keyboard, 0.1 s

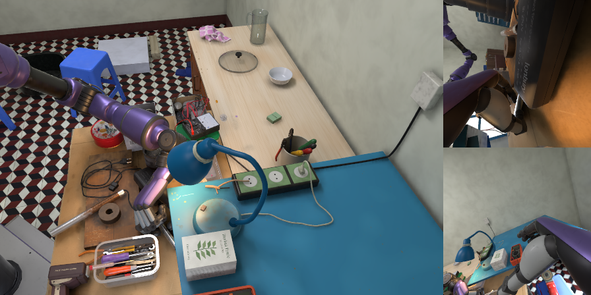R -297 720 132, 29 45 84, 96 -17 -24, 168, tips 26 -19 216, 37 182 218, 7 183 219, -22 184 213, -49 181 180. L -190 1131 611, 38 71 -60, 84 0 54, 11, tips 30 -55 196, 31 -109 198, 10 -76 130, -17 -70 115, -37 -68 105. Camera 1142, 1 74 68, 100 -2 0

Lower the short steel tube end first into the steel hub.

L> d3 s1 k1 l1 x1
